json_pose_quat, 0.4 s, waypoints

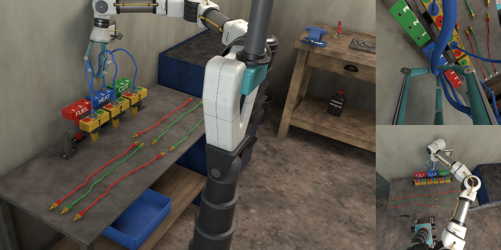R 692 -213 253, -1 19 -98, -41 89 18, 8, tips 0 -9 198, 11 4 199, -7 7 198. Base. Camera -289 877 929, 38 -76 -53, -87 -49 8
{"arm": {"position": [0.692, -0.213, 0.253], "rotation": [0.014, -0.211, 0.973, 0.093], "gripper": 0.008, "thumb": [0.000, -0.009, 0.198], "index": [0.011, 0.004, 0.199], "middle": [-0.007, 0.007, 0.198]}, "base": [0.000, 0.000, 0.000]}

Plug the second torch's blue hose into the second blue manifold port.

{"arm": {"position": [0.694, -0.213, 0.218], "rotation": [0.010, -0.211, 0.973, 0.096], "gripper": 0.036, "thumb": [0.000, 0.015, 0.188], "index": [-0.026, -0.012, 0.179], "middle": [0.024, -0.016, 0.179]}}
